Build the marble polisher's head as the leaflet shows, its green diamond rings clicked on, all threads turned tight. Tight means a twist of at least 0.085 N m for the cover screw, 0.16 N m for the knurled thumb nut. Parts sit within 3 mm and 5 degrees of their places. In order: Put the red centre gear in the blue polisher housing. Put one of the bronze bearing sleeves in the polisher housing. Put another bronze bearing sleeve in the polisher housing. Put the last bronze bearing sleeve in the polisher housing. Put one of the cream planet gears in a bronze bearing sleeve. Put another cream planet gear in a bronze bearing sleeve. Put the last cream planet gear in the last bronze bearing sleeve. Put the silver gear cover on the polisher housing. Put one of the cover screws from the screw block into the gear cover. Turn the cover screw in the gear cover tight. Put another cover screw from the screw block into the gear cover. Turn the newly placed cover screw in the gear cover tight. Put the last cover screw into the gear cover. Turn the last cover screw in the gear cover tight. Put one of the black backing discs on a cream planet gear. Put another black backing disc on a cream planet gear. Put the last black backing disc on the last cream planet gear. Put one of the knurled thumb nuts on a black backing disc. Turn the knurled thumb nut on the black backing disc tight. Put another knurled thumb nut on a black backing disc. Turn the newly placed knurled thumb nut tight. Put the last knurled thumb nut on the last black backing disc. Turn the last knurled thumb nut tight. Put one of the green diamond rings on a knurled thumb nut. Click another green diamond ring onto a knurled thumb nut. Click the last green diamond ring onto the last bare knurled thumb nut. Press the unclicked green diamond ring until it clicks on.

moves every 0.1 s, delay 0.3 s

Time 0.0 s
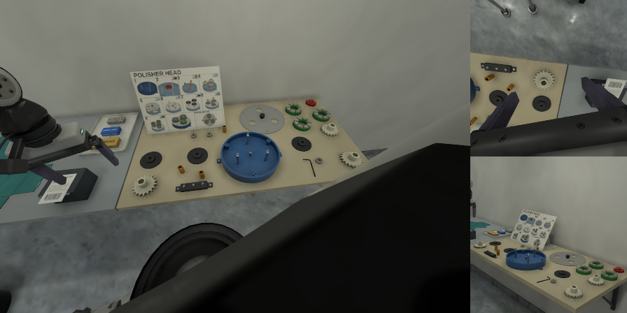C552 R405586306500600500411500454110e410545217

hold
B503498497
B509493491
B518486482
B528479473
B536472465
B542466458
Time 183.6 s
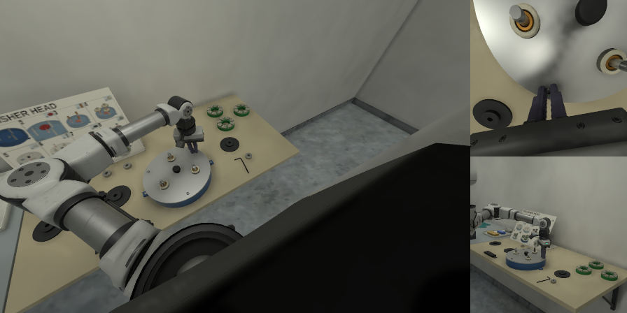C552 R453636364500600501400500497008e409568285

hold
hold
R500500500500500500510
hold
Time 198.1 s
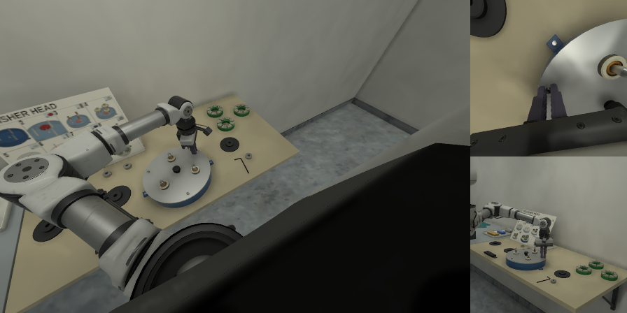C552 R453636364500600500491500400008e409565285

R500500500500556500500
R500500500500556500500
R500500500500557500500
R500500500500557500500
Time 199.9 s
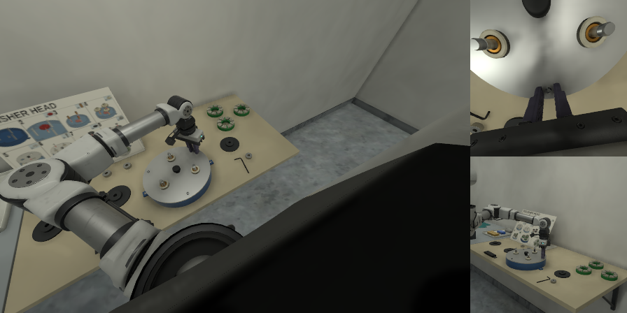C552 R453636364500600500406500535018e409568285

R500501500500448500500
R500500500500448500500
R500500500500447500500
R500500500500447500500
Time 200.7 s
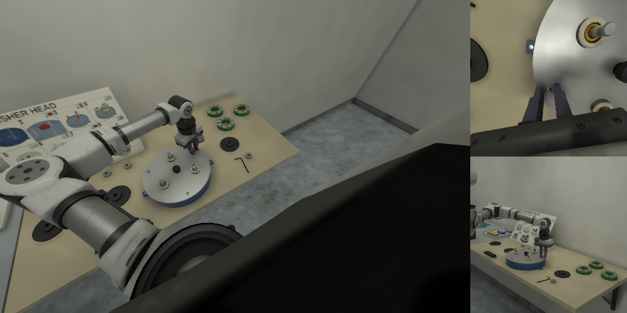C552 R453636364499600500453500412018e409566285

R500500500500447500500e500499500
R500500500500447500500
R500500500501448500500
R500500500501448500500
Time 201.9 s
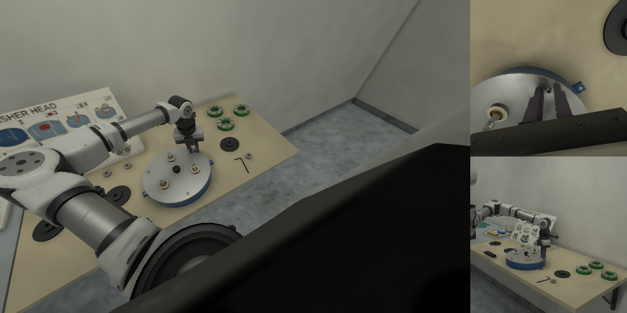C552 R453636364500600500597500525018e410561286

R500500500500448500500
R500500500500447500500
R500501500500447500500
R500501500500451500500
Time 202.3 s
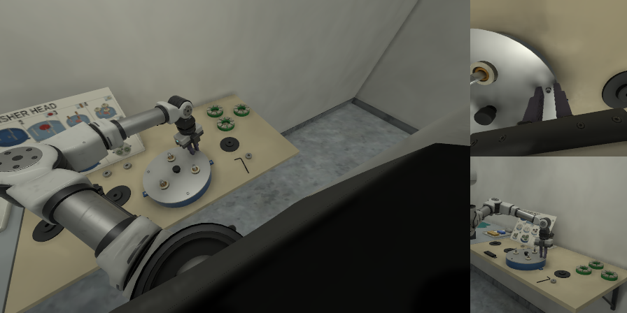C552 R453636364500600500552500585018e410558286

R500501500500469500500
hold
hold
R501501500500500499482
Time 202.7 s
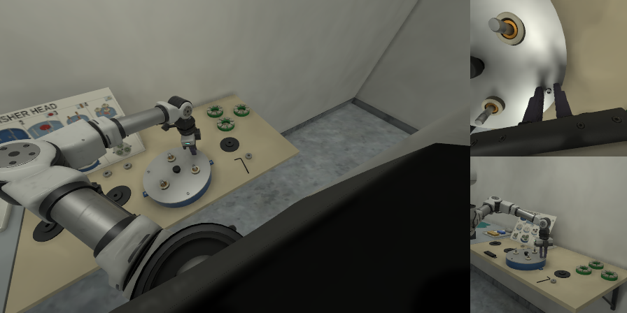C552 R453636364500600500479500598018e411555286

hold
hold
hold
R500501500500504500500
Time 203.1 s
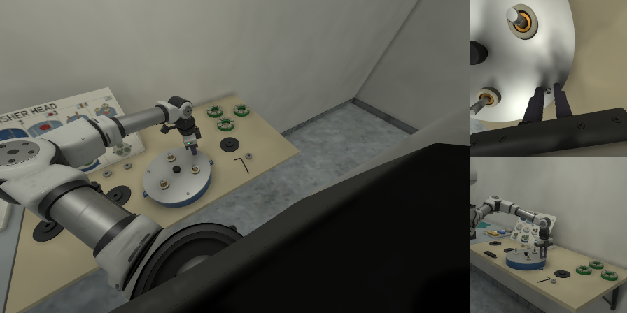C552 R453636364500600500469500595018e411555286

R500501500500523500500
R500500500500544500500
R500500500500555500500
R500500500500557500500
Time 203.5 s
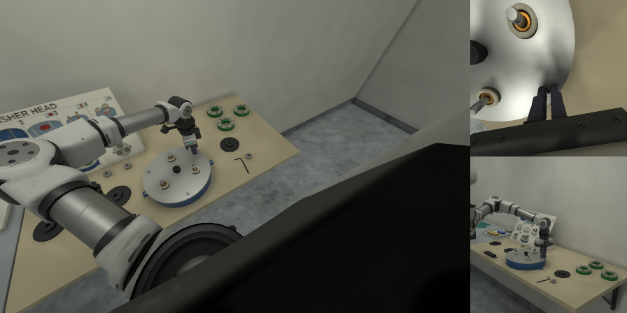C552 R453636364500600500471500596009e411555286

R500500500500557500500
R500500500500557500500
R500500500500556500500e497510498
R500500500500556500500
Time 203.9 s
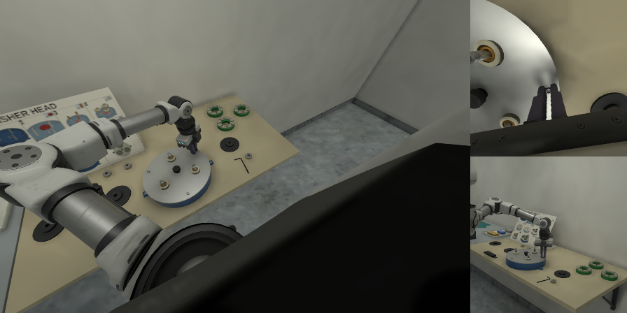C552 R453636364500600500542500591009e411558286

R500500500500557500500
R500500500500557500500
R500500500500556500500
R500500500500556500500
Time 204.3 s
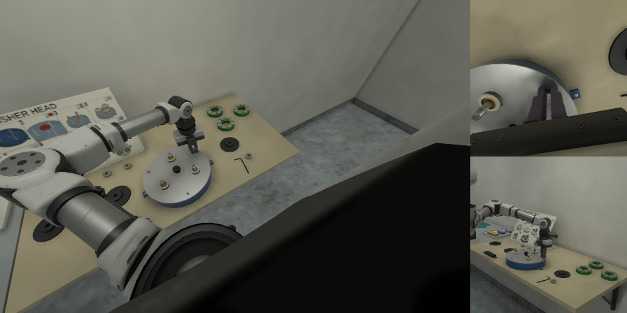C552 R453636364500600499595500531009e410561286

R500500500500557500500
R500500500500557500500
R500500500500556500500
R500500500500556500500
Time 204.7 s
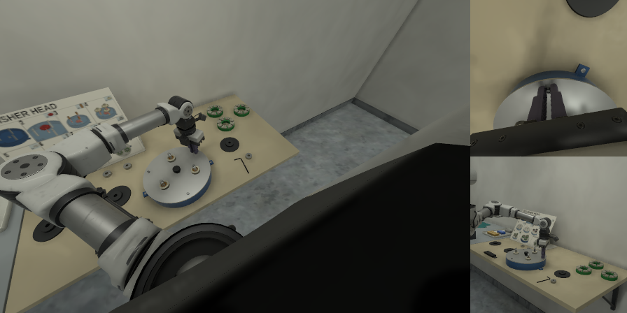C552 R453636364500600500587500451008e409563286

R500500500500557500500
R500500500500557500500
R500500500500557500500e499506499
R500500500500558500500
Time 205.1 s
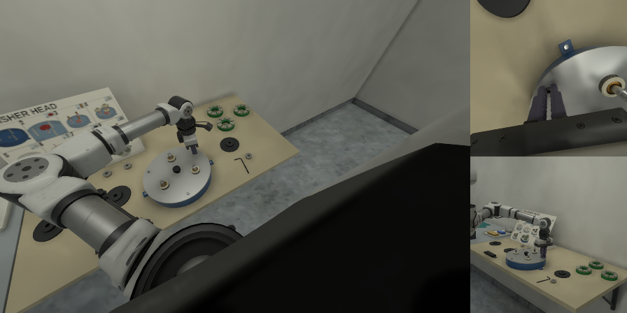C552 R453636364500600500523500403008e409565285

R500500500500557500500
R500500500500557500500
R500500500500557501500
R500500500500557501500
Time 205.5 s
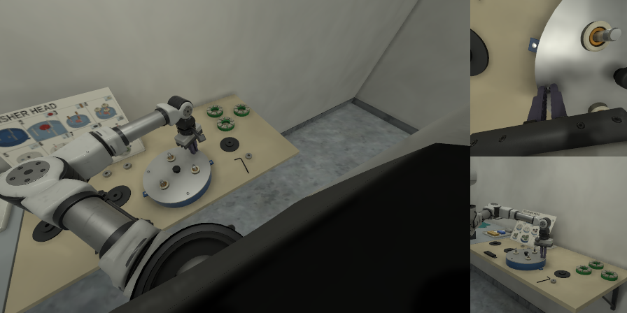C552 R453636364500600500443500418009e409567285

R500500500500557500500
R500500500500553500500
R500500500500534500500
R500500500500513500500
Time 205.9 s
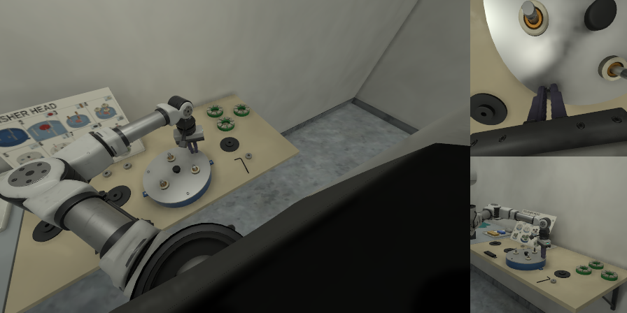C552 R453636364500600500401500486009e409568285

hold
hold
R500500500500501500510
hold
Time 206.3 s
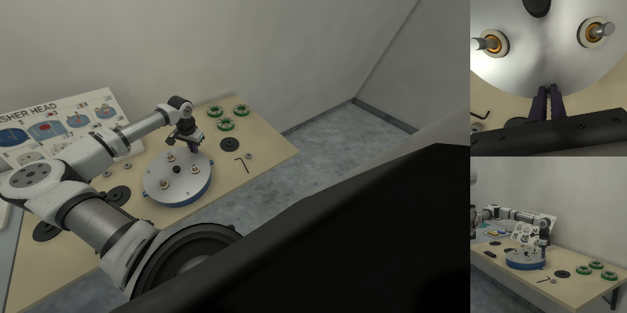C552 R453636364500600500407500536008e409568285

R500500500500500500500
hold
hold
hold
hold
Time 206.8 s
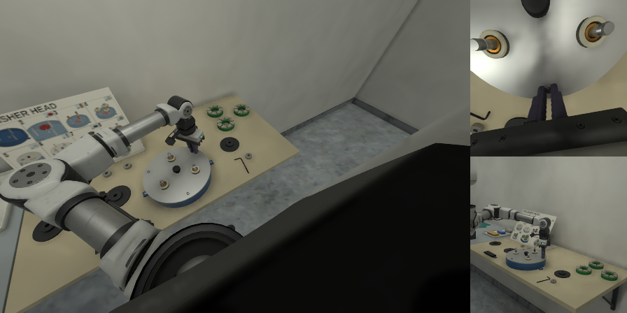C552 R453636364500600500407500537016e409568285

hold
R504484502
R510469506500500500540
R525470515500499500540
R539483522500498500540
R547497526500498500540
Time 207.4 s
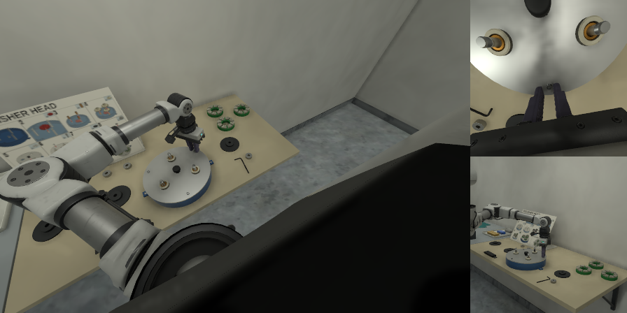C552 R454631365500600501407500537018e409567285

R548505527500499500540
R548510527500499500530
R546513526500498500500
R539515523
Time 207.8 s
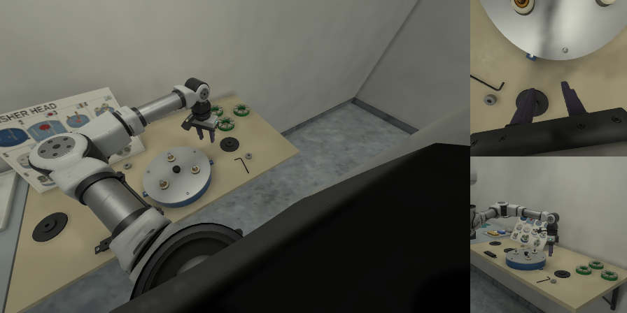C552 R471626374500600500406500534051e416563297

R531515517501499500500
R519513510
R509510505
R502505502
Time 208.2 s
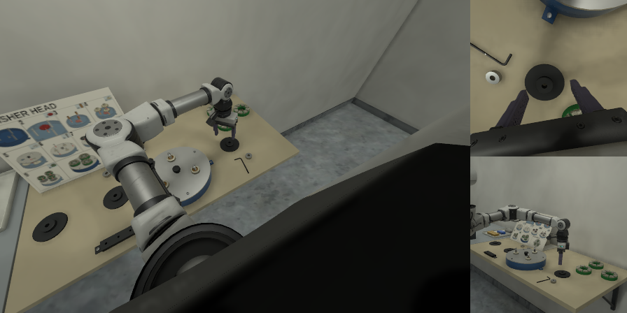C552 R489631384500600500405500533074e430566313

hold
hold
R500512500
R499524501
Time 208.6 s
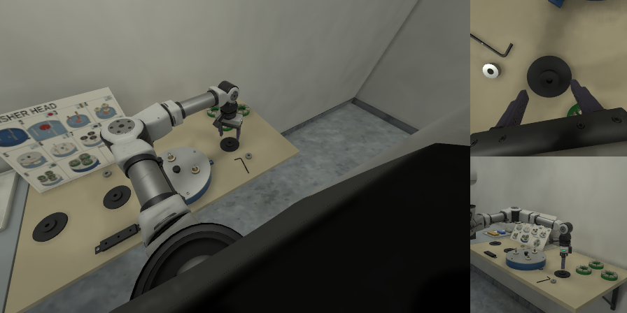C552 R493635386500600501405500532074e434568317

R499526501
R500521500
R500515499
R500510500
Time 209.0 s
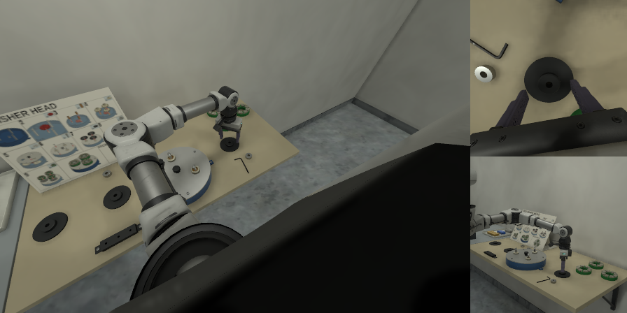C552 R493641386500600501405500532074e434571317

R500505500
hold
hold
R500499500500500500460
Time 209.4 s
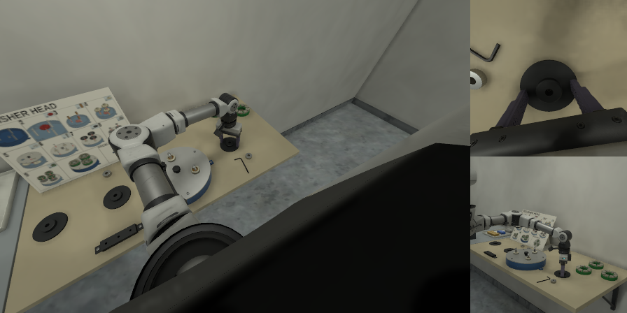C552 R493647386500600501405500532074e434574317

R500500500500500500460
R500500500500500500460
R500500500500500500460
R500500500500500500460
R500500500500500500460
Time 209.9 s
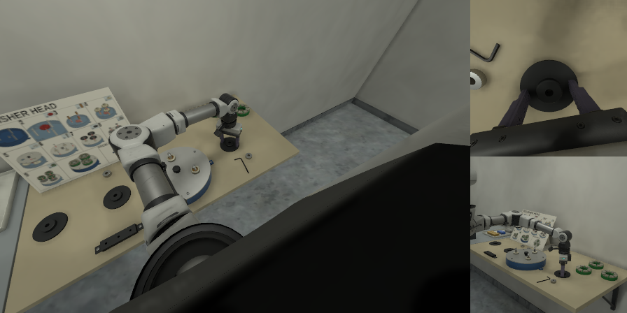C552 R493647386500600501405500532061e434574317

R500500500500500500490
R500500500500500500490
R500500500500500500490
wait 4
R499483499
R497466497500499500500e496486497
R492456490500496500500
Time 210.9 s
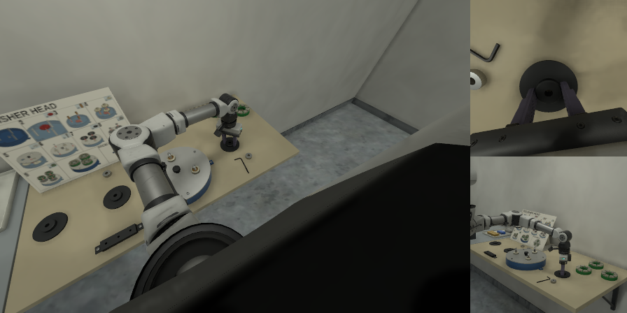C552 R493647386500600501405500532042e434574317

R486457481500494500500
R479464471499491500500
R474472464499489500500
R471481459499488500500
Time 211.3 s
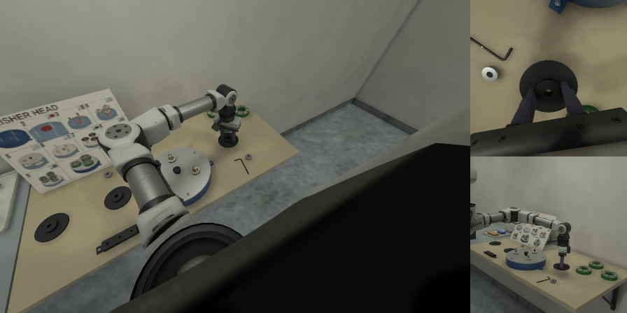C552 R490635383500600501404500529042e432571315

R470488457500487500500
R470492457500486499500
R469493457499486499500
R469494456499487500500
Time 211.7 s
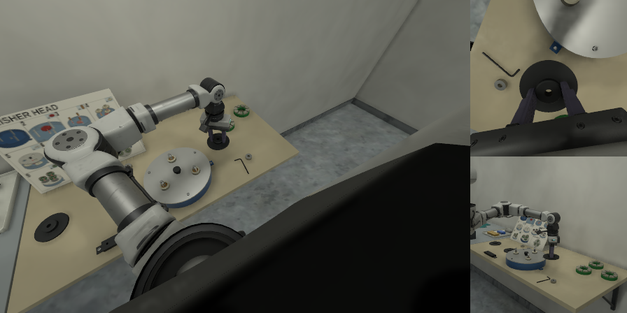C552 R479624368500600501401499513042e420563302

R470497457499487500500
R474500463499488500500
R480503472500491500500
R488506483500495500500
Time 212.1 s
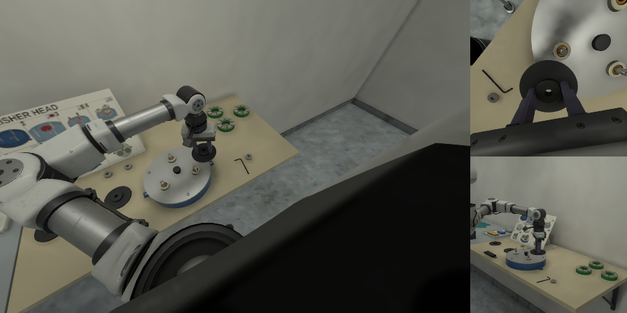C552 R466621349500600501400500493042e408560282

R494507491
R498505497499499500500
hold
R500500500
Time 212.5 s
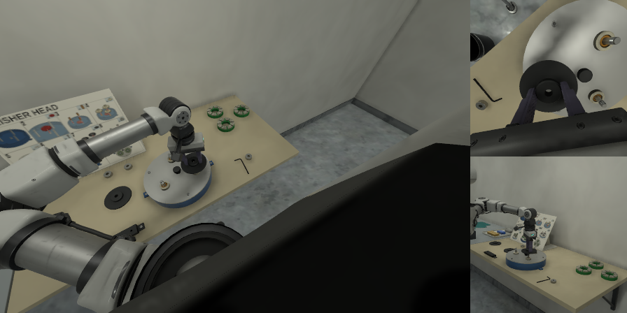C552 R458623339500600501402500482042e403560267

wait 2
R499502500
R499504499
R500507499
R500510500
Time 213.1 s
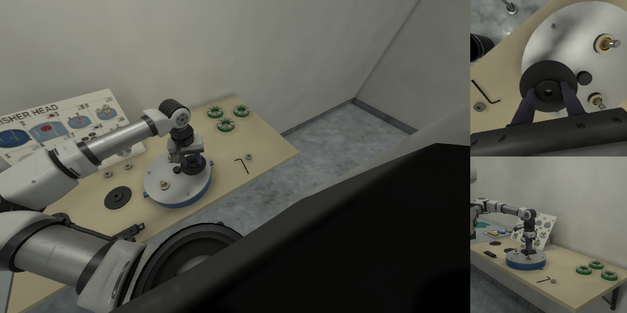C552 R458623339500600500402500481042e403560266

R500514500
R500516500
R500515500
R500511500
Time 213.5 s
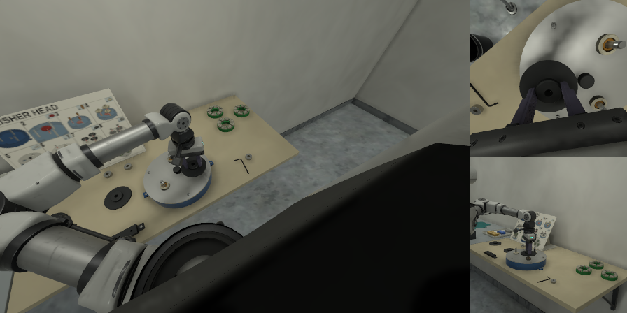C552 R458627338500600500402500481042e403562266

R501506500
hold
R500500500
hold
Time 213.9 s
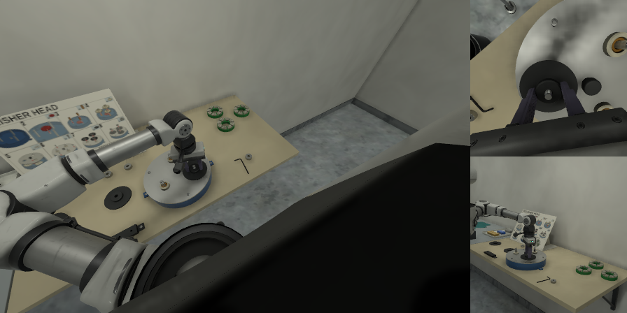C552 R458633338500600500402500481042e403565267

R500500500500500500516
hold
hold
hold
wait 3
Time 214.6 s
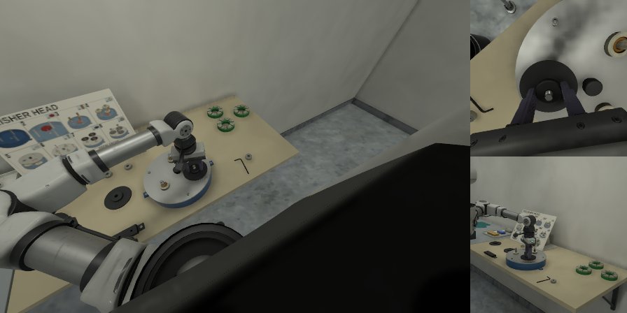C552 R458633338500600500402500481042e403565267

hold
R498484499
R493469497500498500516
R477471491500494500500e497491474
R461482484500490500500e496496461
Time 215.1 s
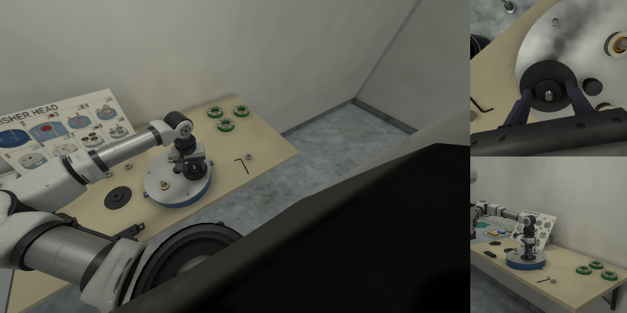C552 R458633338500600500402500481058e403565267

R452492480500489500500
R450498480500488500500
R450503480500488500500
R450505480500488500500
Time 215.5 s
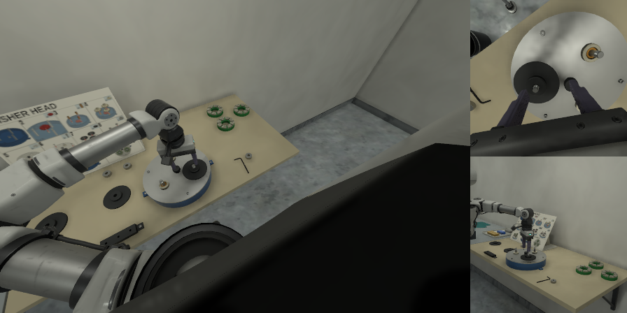C552 R449621335500600500404500474074e402559257

R450505479500488500500
R450505479500488501500
R451504480499488501500
R451504480499488500500
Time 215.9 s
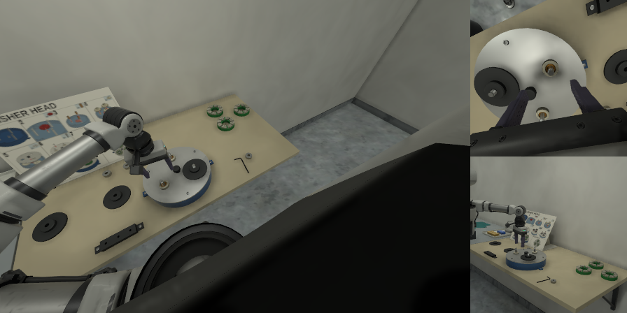C552 R427621326500600501410501457074e401560239

R450505480500488500500
R450505479500488501500
R451505479500488501500
R451504480500488500500
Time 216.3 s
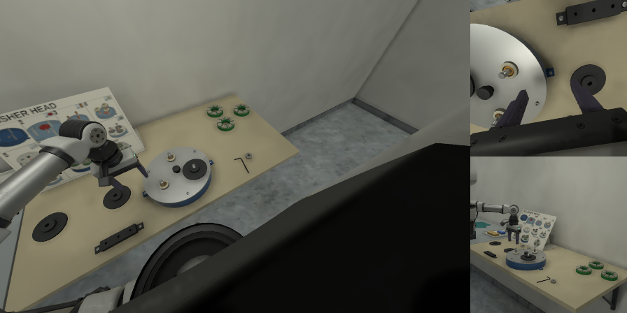C552 R406623318500600500419500442074e403562227

R450505480500488500500
R450505480500488501500
R451505480500488501500
R451504480500488500500
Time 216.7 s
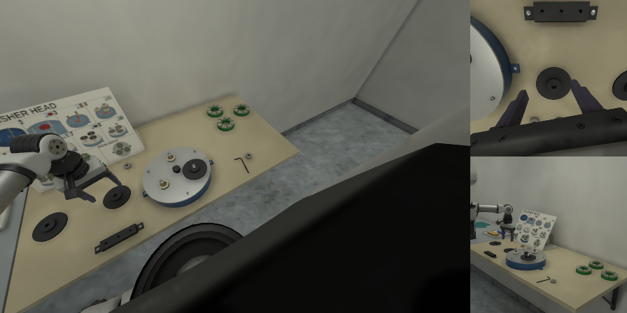C552 R385625309500600500430500428074e404564220

R450505479499488500500
R450505479499488501500
R451506480500488501500
R453508481500488501500
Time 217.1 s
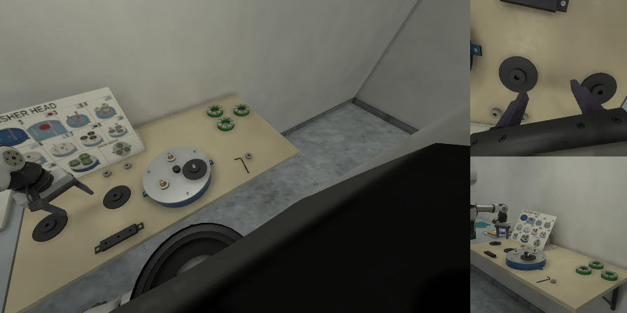C552 R363627301500600501444501417074e404566219

R460510484500490501500
R469511488500492501500
R481510493
R491509497500498500500
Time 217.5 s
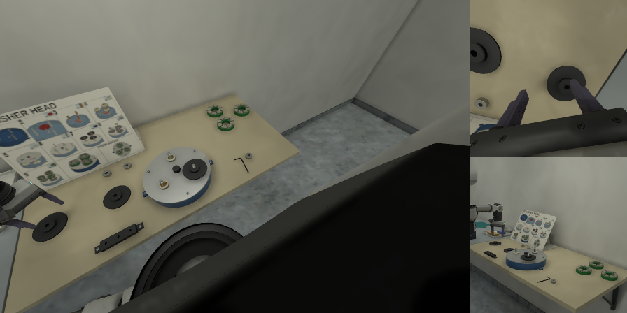C552 R342629292500600500460500408074e403568224

R497505499
hold
hold
hold
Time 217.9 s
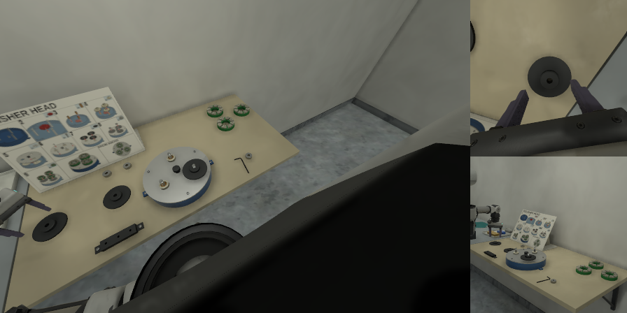C552 R333634288500600500467500406074e402571228

hold
R500512500
R500523500
R500527501
R499522501
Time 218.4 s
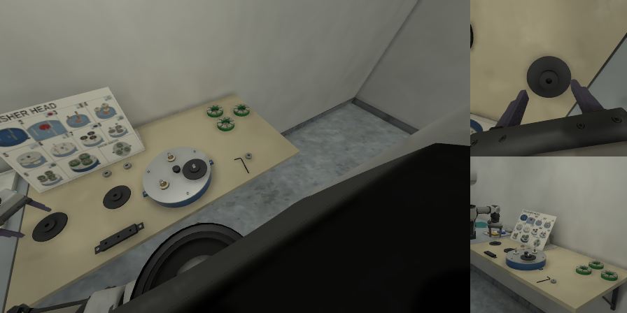C552 R333634288500600500467500405074e402571228

R500515500
R500510500
hold
hold
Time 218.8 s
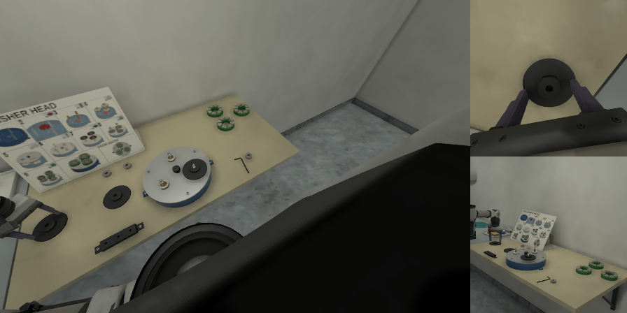C552 R333644288500600500467500405074e401576229

R500500499500500500460
R500500499500500500460
R500500500500500500460
R500500500500500500460
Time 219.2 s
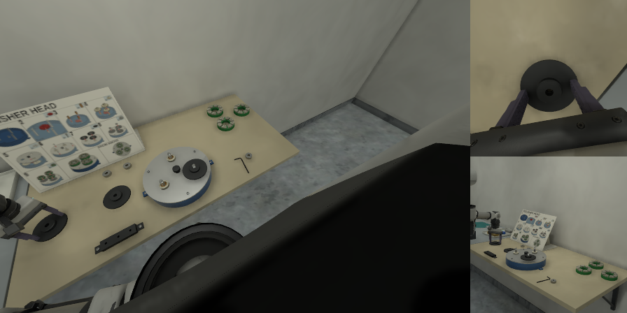C552 R333646288500600500467500405074e401577229

R500500500500500500460
R500500500500500500490
R500500500500500500490
R500500500500500500490
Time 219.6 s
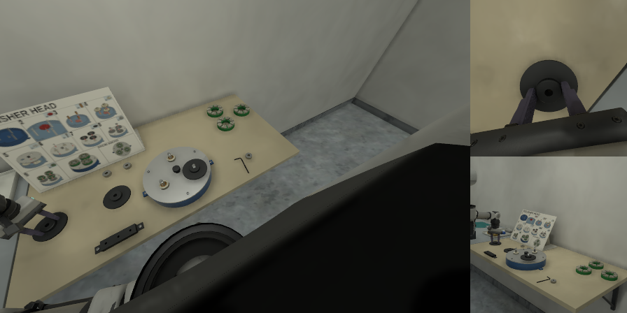C552 R333646288500600500467500406042e401577229

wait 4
R503483501
R508466503
R521460507
R535466512
R545476516
